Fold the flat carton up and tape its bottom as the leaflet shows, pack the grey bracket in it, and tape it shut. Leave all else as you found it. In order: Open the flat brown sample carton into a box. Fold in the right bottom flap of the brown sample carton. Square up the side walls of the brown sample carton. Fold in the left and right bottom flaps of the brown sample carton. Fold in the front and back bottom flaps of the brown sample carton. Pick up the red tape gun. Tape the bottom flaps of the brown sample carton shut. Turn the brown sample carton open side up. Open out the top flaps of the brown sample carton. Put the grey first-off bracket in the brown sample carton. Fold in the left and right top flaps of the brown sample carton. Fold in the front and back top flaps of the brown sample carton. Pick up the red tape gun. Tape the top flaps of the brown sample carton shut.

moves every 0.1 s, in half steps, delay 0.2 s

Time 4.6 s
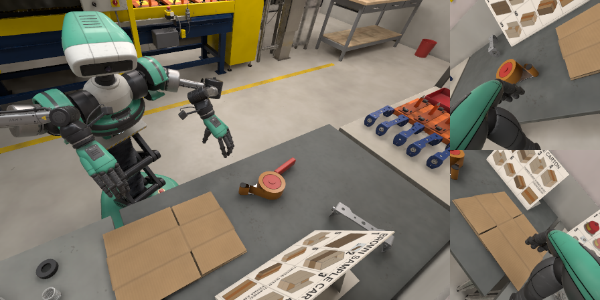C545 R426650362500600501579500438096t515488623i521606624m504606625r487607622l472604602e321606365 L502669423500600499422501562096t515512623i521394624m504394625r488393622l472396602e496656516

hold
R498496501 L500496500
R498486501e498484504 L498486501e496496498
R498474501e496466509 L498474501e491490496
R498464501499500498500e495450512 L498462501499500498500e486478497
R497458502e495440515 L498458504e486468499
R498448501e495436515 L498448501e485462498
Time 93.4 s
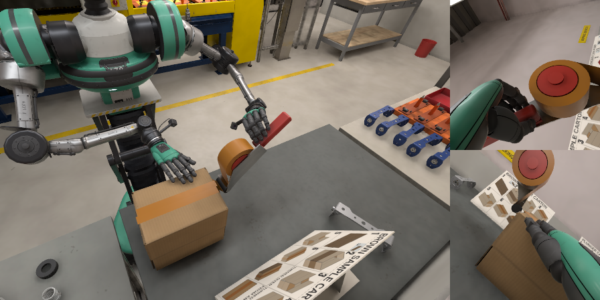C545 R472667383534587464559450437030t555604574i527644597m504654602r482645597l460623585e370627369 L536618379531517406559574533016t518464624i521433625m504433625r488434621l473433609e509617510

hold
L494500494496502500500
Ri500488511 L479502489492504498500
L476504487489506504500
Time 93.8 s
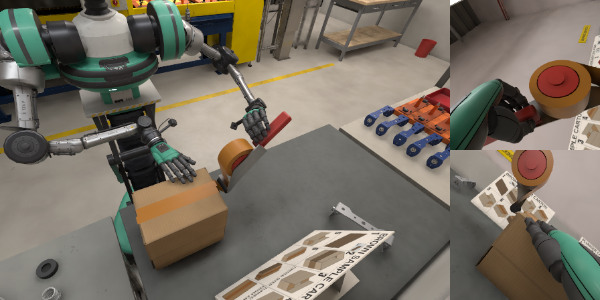C545 R472667383535587464559450437030t555604574i527644597m504653602r482645597l460623585e370627369 L536618379531517406559574533016t517465624i521433625m504433625r488433621l473433609e509617510

L485502490485504518500
Ri499487512 L497500495484500528500
Rl500498503 L499498498483500531500t498469485i500507498l501502500
Rr500496504 L499498498483500531500i500505499
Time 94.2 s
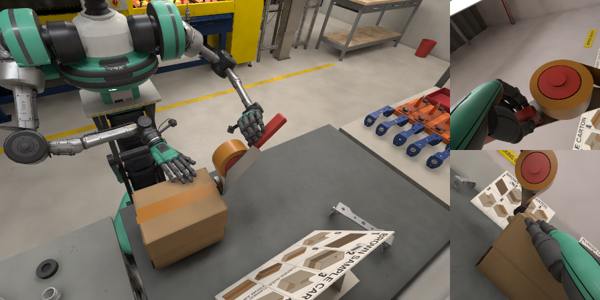C545 R472667383535587464559450437029t555604574i527644597m504653602r482645597l460623585e370627369 L532618378528512405557578526016t515466625i521435624m504434625r488433621l472432609e507621508

L501500497482500532500t502467485i500503499
Rl501498502 L500500496486500527500t504466485i500501500m501508497r500508497l500504500
Lt506465485l499504500
L501498497497500507500i500507497m500505498r500507498l498503500
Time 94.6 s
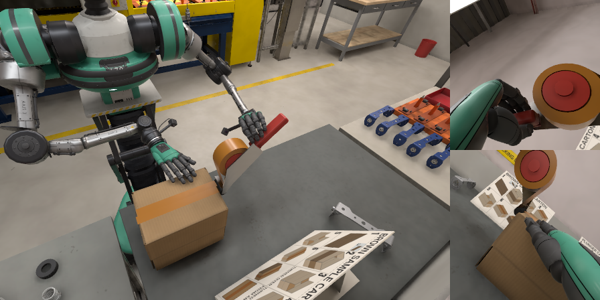C545 R473667383534587464559450437029t555604574i527643597m504653602r482645597l460623585e370627369 L532618378526507404540590517017t510469625i521438624m504435624r488431622l473427609e502628505

Rm501494506r501496504l501497502 L501498497t509465485r500507498l497503500
Lt510464485r500507498
Ri500488512 L501500497495500508500i499505499
Rl501497503 L499500498488500519500t511464485r500507498
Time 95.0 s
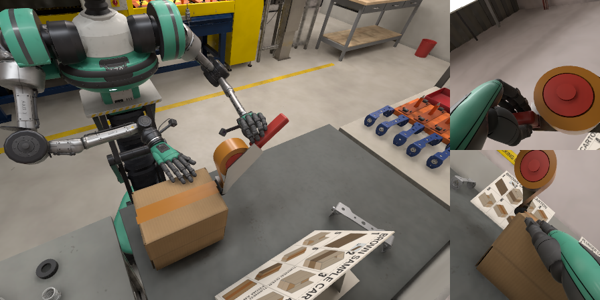C545 R473667383535587464559450437029t555604574i527643597m504653602r482645597l460623585e370627369 L532618378526506404535593515017t508469624i521440623m505434625r488429622l473424609e500630505

Rr501496505l500498503 L499500498484500528500t512464485
L499500498483500531500t514464485r500507498l497505500
L500500496486502527500t516463484i500502499l495506500
Lt518462484r500507498
